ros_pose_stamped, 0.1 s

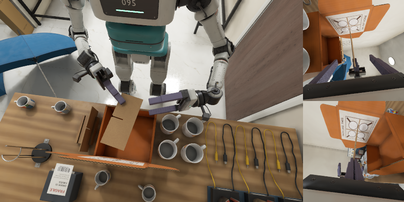R 434 -8 999, 69 73 -3, 0 -3 -100, 2. L 445 114 998, 30 -95 0, 0 0 100, 128. Base. Camera 629 123 1559, -35 -2 -94, -11 99 2
right_pose: {position: {x: 0.4336, y: -0.0084, z: 0.9987}, orientation: {x: -0.668, y: 0.258, z: -0.264, w: 0.646}}
right_gripper: {position: 0.0017}
left_pose: {position: {x: 0.4453, y: 0.1145, z: 0.9980}, orientation: {x: 0.698, y: 0.108, z: 0.110, w: 0.699}}
left_gripper: {position: 0.1280}
base: {forward: 0.0000, left: 0.0000, turn_left: 0.000}

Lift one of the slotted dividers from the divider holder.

right_pose: {position: {x: 0.4333, y: -0.0042, z: 0.9994}, orientation: {x: -0.657, y: 0.261, z: -0.261, w: 0.657}}
right_gripper: {position: 0.0000}
left_pose: {position: {x: 0.4453, y: 0.1143, z: 0.9980}, orientation: {x: 0.698, y: 0.108, z: 0.110, w: 0.699}}
